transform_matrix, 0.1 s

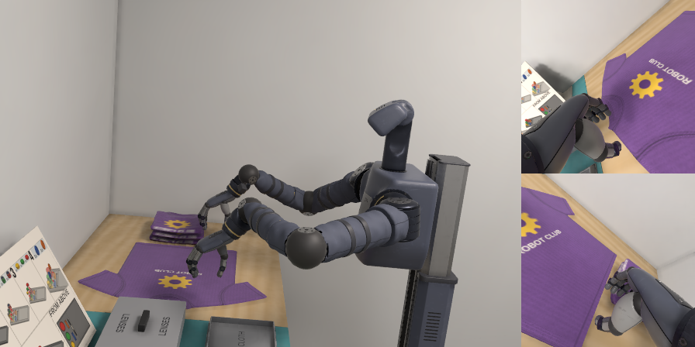R 579 -288 896, 0 0 -100, 100 2 0, 52, tips 15 13 124, 21 80 126, 4 80 125, -12 81 122, -27 83 109. L 563 138 896, 0 0 -100, -100 -2 0, 51, tips 15 -14 124, 21 -81 126, 4 -80 125, -12 -81 122, -27 -83 109. Base. Camera 464 1725 1536, -1 -98 -21, -100 -1 9
right matrix: -0.016 1.000 -0.002 0.579 1.000 0.016 0.003 -0.288 0.003 -0.002 -1.000 0.896; gripper: 0.052; thumb: 0.015 0.013 0.124; index: 0.021 0.080 0.126; middle: 0.004 0.080 0.125; ring: -0.012 0.081 0.122; little: -0.027 0.083 0.109
left matrix: 0.016 -1.000 -0.004 0.563 -1.000 -0.016 -0.002 0.138 0.002 0.004 -1.000 0.896; gripper: 0.051; thumb: 0.015 -0.014 0.124; index: 0.021 -0.081 0.126; middle: 0.004 -0.080 0.125; ring: -0.012 -0.081 0.122; little: -0.027 -0.083 0.109
base: 0.000 0.000 0.000

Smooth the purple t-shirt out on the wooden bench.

right matrix: -0.016 1.000 -0.001 0.579 1.000 0.016 0.003 -0.287 0.003 -0.001 -1.000 0.867; index: 0.021 0.081 0.126; middle: 0.004 0.081 0.125
left matrix: 0.017 -1.000 0.000 0.568 -1.000 -0.017 -0.004 0.139 0.004 0.000 -1.000 0.865; gripper: 0.052; middle: 0.004 -0.081 0.125
base: 0.000 0.000 -0.001
